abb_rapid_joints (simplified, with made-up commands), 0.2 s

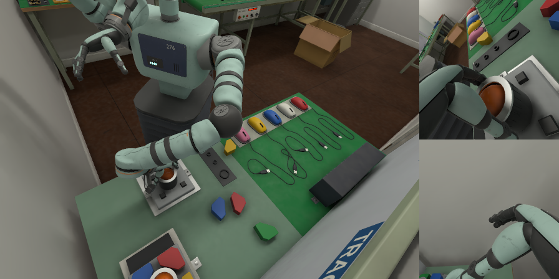R joints 140 45 -90 131 109 -111 -134, 380 2 460, 68 51 -53, 60 -80 0, 81, tips 13 -10 103, 18 89 104, 3 90 105. L joints 83 35 -94 81 153 -120 -105, 401 146 85, 0 1 -100, 91 -42 0, 81, tips 13 11 103, 17 -88 104, 4 -90 105. Torso joints 358. Base. Camera 699 348 742, -62 -12 -78, -31 95 9
T_ROB_R: MoveAbsJ [140.1,45.0,-90.3,131.1,109.2,-111.3,-133.8], v10, fine, tool0;
T_ROB_R: g_MoveTo 80.6;
T_ROB_R: Set_thumb [12.6,-10.3,103.3];
T_ROB_R: Set_index [17.8,89.0,104.3];
T_ROB_R: Set_middle [3.4,89.6,105.3];
T_ROB_L: MoveAbsJ [82.6,35.2,-94.1,80.6,152.8,-120.1,-105.0], v10, fine, tool0;
T_ROB_L: g_MoveTo 80.6;
T_ROB_L: Set_thumb [13.2,11.1,103.1];
T_ROB_L: Set_index [17.5,-88.4,104.2];
T_ROB_L: Set_middle [3.7,-89.7,105.1];
Set_torso [357.8];
Set_base [0.0,0.0,0.0];

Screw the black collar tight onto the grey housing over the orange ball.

T_ROB_R: MoveAbsJ [140.1,45.0,-90.4,131.1,109.2,-111.3,-133.7], v10, fine, tool0;
T_ROB_L: MoveAbsJ [80.1,40.2,-92.1,79.8,155.3,-108.6,-94.4], v100, fine, tool0;
T_ROB_L: Set_thumb [13.3,11.1,103.1];
T_ROB_L: Set_index [17.8,-89.0,104.3];
T_ROB_L: Set_middle [3.7,-90.1,105.0];
Set_base [0.1,0.1,0.0];
